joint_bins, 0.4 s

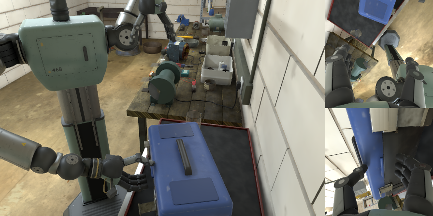R joints 82 23 -115 90 7 12 -100, 568 163 1105, 14 94 -32, -9 -31 -95, 66, tips 0 -37 144, 23 47 147, 0 47 147, -23 47 147. L joints 17 147 28 125 -81 71 -132, 290 292 1455, 0 -1 -100, 0 -100 1, 126, tips 0 76 145, 23 -74 147, 0 -74 147, -23 -74 147. Torso joints 890. Camera 1087 12 1687, -79 31 -53, 37 93 0

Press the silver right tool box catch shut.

129 141 126 136 129 133 124 106 128 122 130 128 128 128 128 128 128 128 128 128 128 128 127 128 128 128 128 255 128 128 128 128 128 128 128 128 128 128 128 128 128
